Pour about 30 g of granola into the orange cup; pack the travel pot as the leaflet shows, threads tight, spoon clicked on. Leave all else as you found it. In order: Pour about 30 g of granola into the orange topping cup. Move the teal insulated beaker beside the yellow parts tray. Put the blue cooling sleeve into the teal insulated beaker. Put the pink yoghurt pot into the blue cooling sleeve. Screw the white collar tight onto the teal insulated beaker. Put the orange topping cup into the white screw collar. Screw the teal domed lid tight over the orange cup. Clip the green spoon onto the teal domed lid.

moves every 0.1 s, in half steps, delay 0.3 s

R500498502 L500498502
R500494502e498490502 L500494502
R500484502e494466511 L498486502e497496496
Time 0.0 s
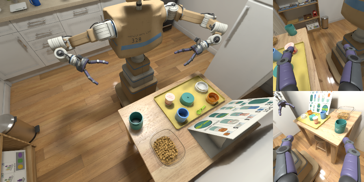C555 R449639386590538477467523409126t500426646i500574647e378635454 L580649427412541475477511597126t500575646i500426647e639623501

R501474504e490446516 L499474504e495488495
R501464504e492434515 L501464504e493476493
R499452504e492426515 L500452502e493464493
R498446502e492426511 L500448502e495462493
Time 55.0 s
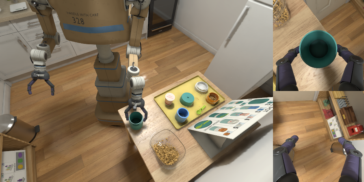C555 R349665369482578440405469489106t500438646i500561647e348631470 L501682329495587451400500509085t500551646i500450646e497632425

Lt500461493i500554481
Lt500462493i500551483
Lt500466494i500547486
Lt500470496i500542489
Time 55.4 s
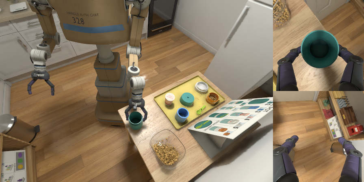C555 R349665369482578440405469489106t500438646i500561647e348631470 L501682330495587451400500509080t500552646i500455646e497632425

Lt500475497i500537492
Lt500476498i500534493e518504501
Lt500478498i500533494e535506503
Lt500478499i500531495e541506502
Lt500479499e540504500
L507486507500498502500i500530495e533504503
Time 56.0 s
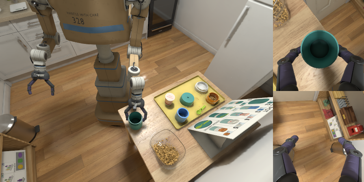C555 R349665369482578440405469489106t500438646i500561647e348631470 L500682329495587451400500509081t500552646i500455646e499633426

L515466518500494502500t500479499i500529495
L528454534500490500500
L543456554500488500500t500480499
L555464568500486500500
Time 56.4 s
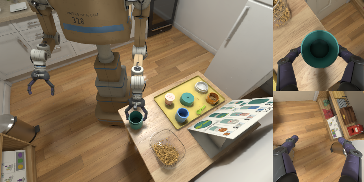C555 R349665369482578440405469489106t500438646i500561647e348631470 L502680330496587451400499507081t500552646i500455646e507634426

L560478576500484500500
L562494575500484500500
L560506574500486500500
L553520565500486500500
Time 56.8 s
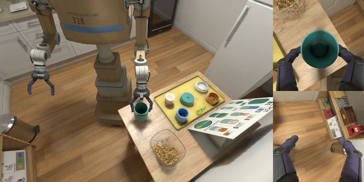C555 R349665369482578440405469489106t500438646i500561647e348631470 L511672342500587451400499498081t500552646i500455646e510636435

L537534545500488498500
L524538527502490498500
L512530514
L505520505
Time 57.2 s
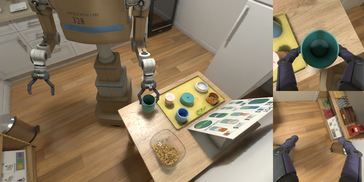C555 R349665369482578440405469489106t500438646i500561647e348631470 L522675356505587451401499488081t500552646i500455646e505636449

L500512502
L500504502
hold
hold
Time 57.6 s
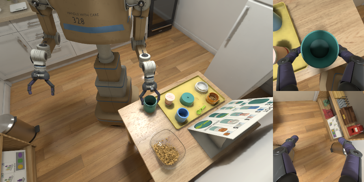C555 R349665369482578440405469489106t500438646i500561647e348631470 L524682359507587452401500485081t500552646i500455646e505636453

L500500502t500485500i500522498
Lt500495500i500507500
Lt500501500i500499500
Lt500503500i500497500
Lt500505500i500496500
Lt500513500i500485500
Lt500508500
Lt500504500i500490500
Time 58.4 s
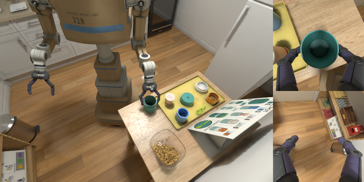C555 R349665369482578440405469489106t500438646i500561647e348631470 L524682359507587452401500485085t500554646i500452646e505636453

Lt500498500i500497500
hold
Li500501500
hold
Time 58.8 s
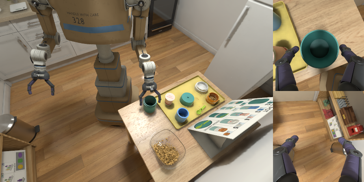C555 R349665369482578440405469489106t500438646i500561647e348631470 L524682359507587452401500485108t500563646i500439647e505636453

L502494502
L501478506
L499462508
L500452510
L500450510
L500452510
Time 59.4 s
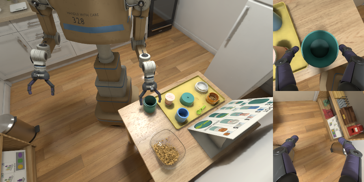C555 R349665369482578440405469489106t500438646i500561647e348631470 L524681359507587452401500485106t500562646i500439647e505636453

L500458510
L499472506
L500488502
hold
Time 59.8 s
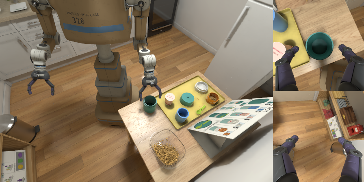C555 R349665369482578440405469489106t500438646i500561647e348631470 L524671361508587451401500484106t500562646i500439647e509636454

L500498502
R500496502
R500488502e520496501 L500488502e488490498
R500472502e539486502 L502472502e492474499
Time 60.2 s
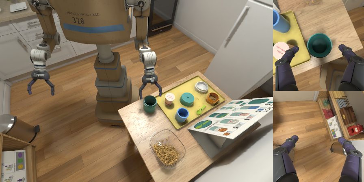C555 R349665369482578440405469489106t500438646i500561647e348631470 L524667361507587452401500485106t500562646i500439647e511636454

R500456502e540474500 L502458502e506462497
R500446502e536468494 L500448502e518458497
R498446502e525464494 L500446502e521458495
R498454502e517464495 L500454502e516458496
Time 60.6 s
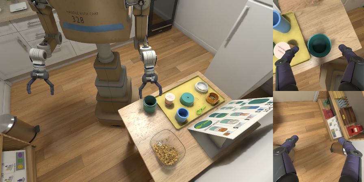C555 R349663369482578440405470489106t500438646i500561647e352630470 L524665361507587452401500484106t500562646i500439647e510634454

R498458500e519464495 L500458502e510460496
R500464500e530464495 L500464502e504460497
R498478502e540470498 L500478502e494466499
Re528486498 Le494484499
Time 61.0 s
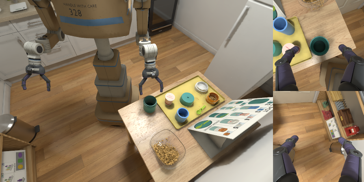C555 R349652369482578440405470489106t500438646i500561647e360623469 L524654361507587452401500485106t500562646i500439647e513625453

hold
L500496502
hold
R500496502
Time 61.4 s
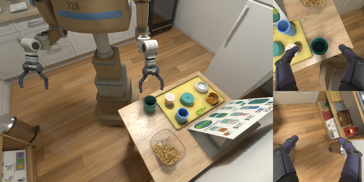C555 R349648369482578440405470489106t500438646i500561647e367617469 L524650361507587452401499485106t500562646i500439647e512618454

B499502499
B494509495
B488518491
B483526488
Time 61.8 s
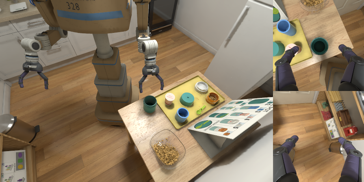C555 R349648369482578440405469489106t500438646i500561647e367618469 L524650361507587452401500485106t500562646i500439647e513618454

B479534484
B475540481
B473543479
B472545479
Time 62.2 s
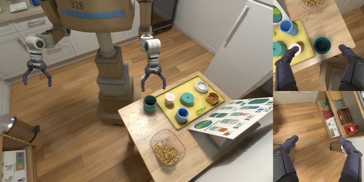C555 R354648375481578441405470491106t500438646i500561647e374618475 L529650363506587451401500487106t500562646i500439647e520618456

B472546479
B473543480
B476538482
B479533485
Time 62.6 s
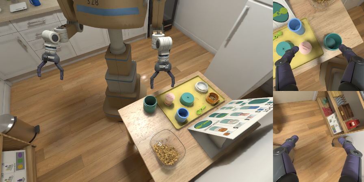C555 R369648390477578442405469497106t500438646i500561647e395618488 L542650368503587451400500493106t500562646i500439647e540618461

B484525488
B490516492
hold
hold
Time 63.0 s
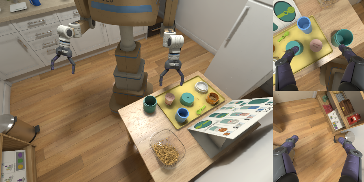C555 R383647403474578443405469502106t500438646i500561647e414618499 L555650371500587451400500498106t500562646i500439647e557618464

hold
hold
hold
hold
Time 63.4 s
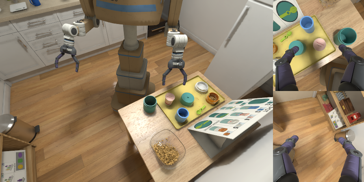C555 R387647406473578444405469503106t500438646i500561647e419618502 L558650372500587451400500500106t500562646i500439647e562618465

L513508482500498500500t500495500i500505500
L524520460500494500500
L534528442498492500500
L541532437498490498500t500498500i500505500
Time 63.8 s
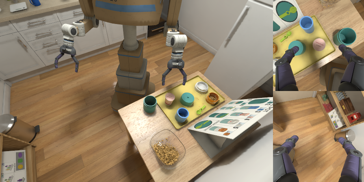C555 R386648406473578444405469503106t500438646i500561647e419618502 L558650372500587451400500500106t500562646i500439647e561618465

L543536435498490498500t500498500
L543538435498488498500t500502500i500501500
L532538444498490500500t500491501i500515500
L526532456498492498500t500496500i500502500
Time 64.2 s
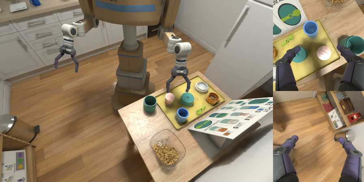C555 R386648406473578444405469503106t500438646i500561647e419618502 L564656361502587451400499495096t500557646i500444647e551618454

L514518476t500488501i500518500
Lt500501500i500494500
hold
Lt500505499
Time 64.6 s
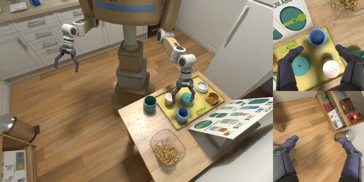C555 R386648406473578444405469503106t500438646i500561647e419618502 L571664348506587451401500488081t500551646i500454647e550617442

hold
L501508496
L502526486
L501540478
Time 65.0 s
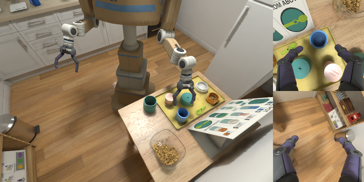C555 R386648406473578444405469503106t500438646i500561647e419618502 L572665347507586450401500487086t500552646i500449647e550617441

L500542476
L503536479
L502528484
L502524488
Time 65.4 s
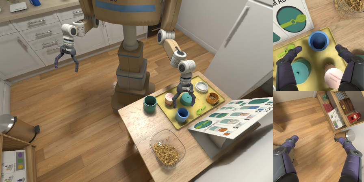C555 R386648406473578444405469503106t500438646i500561647e419618502 L572671344507587450401500487088t500553646i500448647e550616438

L502522488
L501514492
L502504498
hold
